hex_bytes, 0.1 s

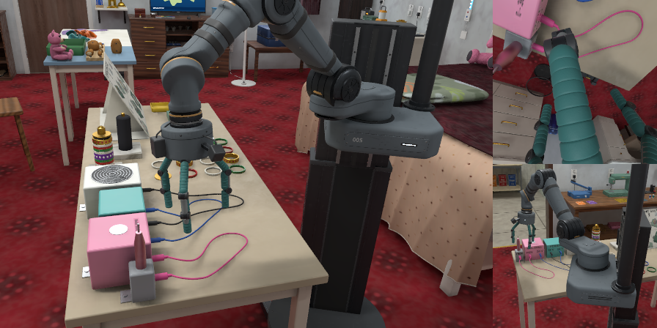R -86 484 760, 8 99 -8, 6 7 100, 128. Base. Camera 652, 2 43 90, 100 -5 0

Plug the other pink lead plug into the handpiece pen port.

800800800800800800006800800800
